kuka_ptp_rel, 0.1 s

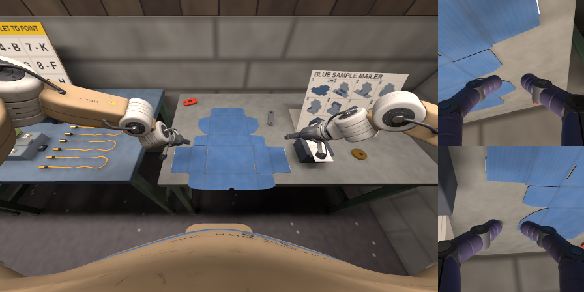R joints 70 60 -77 111 -57 -26 35, 469 -306 940, 51 18 -84, -12 98 14, 19, tips 0 -18 146, 0 18 147. L joints 94 21 -125 101 -42 -36 53, 498 168 892, 57 -8 -82, 31 94 12, 19, tips 0 18 146, 0 -17 146. Torso joints 552. Base. Head 0 54. Camera 92 -1 1412, 58 0 -81, 0 -100 0

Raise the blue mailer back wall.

R: PTP_REL {A1 2.35, A2 -2.64, A3 -2.94, A4 -0.53, A5 -0.37, A6 -2.32, A7 -1.05}
R: GRIP(18.9)
L: GRIP(19.2)
